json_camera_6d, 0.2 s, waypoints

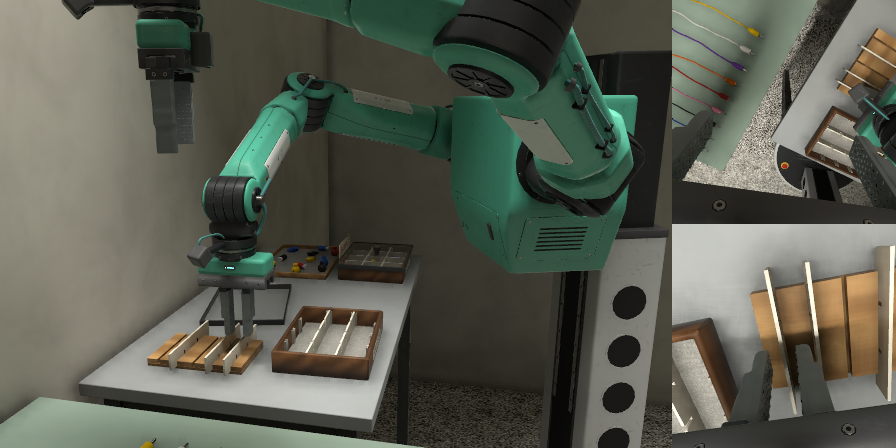R -156 165 901, 1 98 22, -98 -4 21, 20. L -180 -98 636, 1 97 22, -10 -22 97, 110. Camera 419, -1 -97 -22
{"right": {"position": [-0.156, 0.165, 0.901], "rotation": [-0.216, 0.217, -0.952, -0.976, -0.039, 0.213], "gripper": 0.020}, "left": {"position": [-0.180, -0.098, 0.636], "rotation": [-0.995, 0.034, -0.096, -0.101, -0.222, 0.970], "gripper": 0.110}}

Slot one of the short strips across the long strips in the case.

{"right": {"position": [-0.154, 0.171, 0.904], "rotation": [-0.216, 0.216, -0.952, -0.976, -0.040, 0.212], "gripper": 0.020}, "left": {"position": [-0.181, -0.097, 0.636], "rotation": [-0.993, 0.037, -0.109, -0.114, -0.221, 0.968], "gripper": 0.110}}
